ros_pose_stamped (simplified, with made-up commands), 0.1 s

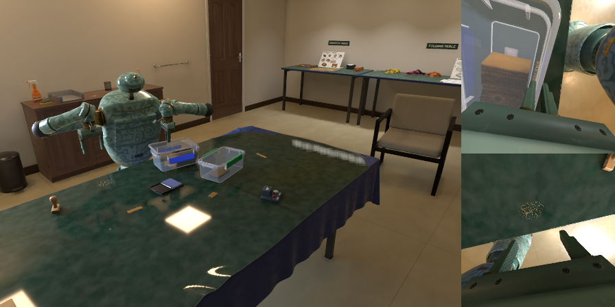R 443 -330 194, 1 -1 -100, 18 -98 1, 84. L 395 120 134, -4 -3 -100, -100 4 4, 11. Base. Camera 2150 -652 800, -75 54 -38, 58 81 -1
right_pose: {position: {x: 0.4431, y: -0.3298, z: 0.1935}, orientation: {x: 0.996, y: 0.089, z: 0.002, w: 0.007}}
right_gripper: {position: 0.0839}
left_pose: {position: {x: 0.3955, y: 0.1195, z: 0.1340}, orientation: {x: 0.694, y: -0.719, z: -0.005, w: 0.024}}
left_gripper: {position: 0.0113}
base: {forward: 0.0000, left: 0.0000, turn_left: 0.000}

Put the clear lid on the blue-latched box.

right_pose: {position: {x: 0.4432, y: -0.3298, z: 0.1932}, orientation: {x: 0.996, y: 0.089, z: 0.002, w: 0.007}}
left_pose: {position: {x: 0.3976, y: 0.1211, z: 0.1275}, orientation: {x: 0.694, y: -0.719, z: -0.004, w: 0.024}}
left_gripper: {position: 0.0003}
